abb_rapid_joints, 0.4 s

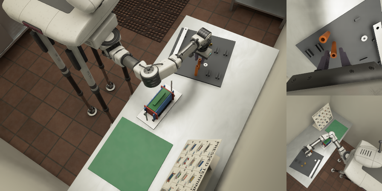R joints 23 106 -89 100 105 -88 -5, 687 241 102, 1 -1 -100, -99 13 -1, 30. Torso joints 628. Base. Camera 964 -615 1416, -30 33 -89, 85 53 -9
MoveAbsJ [22.8,106.2,-89.3,100.2,105.5,-88.0,-5.4], vmax, fine, tool0;
g_MoveTo 30.3;
Set_torso [627.8];
Set_base [0.0,0.0,0.0];

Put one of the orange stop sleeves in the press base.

MoveAbsJ [22.9,106.2,-89.2,100.3,105.5,-88.1,-5.4], vmax, fine, tool0;
g_MoveTo 10.3;
Set_base [-0.1,0.0,0.0];
